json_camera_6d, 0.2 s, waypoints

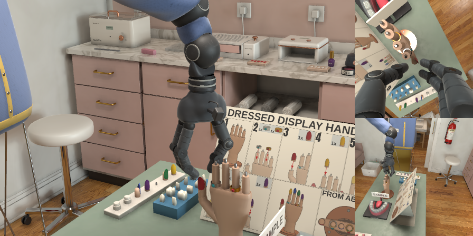R 55 109 1228, 1 96 27, -93 11 -34, 26, tips 0 -25 177, 15 24 178, -15 23 178. Camera 715, -3 -94 -33
{"arm": {"position": [0.055, 0.109, 1.228], "rotation": [0.358, 0.253, -0.899, -0.934, 0.108, -0.342], "gripper": 0.026, "thumb": [0.000, -0.025, 0.177], "index": [0.015, 0.024, 0.178], "middle": [-0.015, 0.023, 0.178]}}

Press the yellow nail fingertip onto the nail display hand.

{"arm": {"position": [0.055, 0.084, 1.240], "rotation": [0.358, 0.255, -0.898, -0.934, 0.106, -0.342], "gripper": 0.022, "thumb": [0.000, -0.022, 0.177], "index": [0.015, 0.020, 0.178], "middle": [-0.015, 0.020, 0.178]}}
